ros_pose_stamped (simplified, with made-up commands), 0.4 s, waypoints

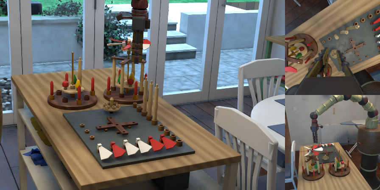R 786 -28 1061, -1 1 -100, -60 -80 0, 28. Base. Camera -308 -1543 1561, 56 75 -33, 81 -58 5
pose: {position: {x: 0.7855, y: -0.0281, z: 1.0606}, orientation: {x: -0.948, y: 0.319, z: 0.004, w: 0.003}}
gripper: {position: 0.0280}
base: {forward: 0.0000, left: 0.0000, turn_left: 0.000}

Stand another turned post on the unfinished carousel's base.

pose: {position: {x: 0.8083, y: -0.0737, z: 1.0211}, orientation: {x: -0.936, y: 0.351, z: 0.002, w: 0.001}}
base: {forward: -0.0001, left: 0.0000, turn_left: 0.000}
